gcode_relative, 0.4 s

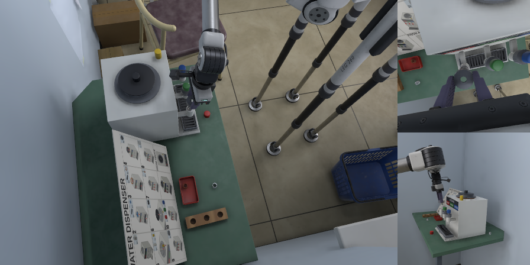R 711 137 231, 20 -3 -98, -10 -99 1, 36. Base. Camera 868 558 1121, -15 -32 -94, -95 30 5

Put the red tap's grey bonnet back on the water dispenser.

G91 G1 X2.6 Y-0.8 Z0.5 A0.0 B0.0 C0.0 S25.9
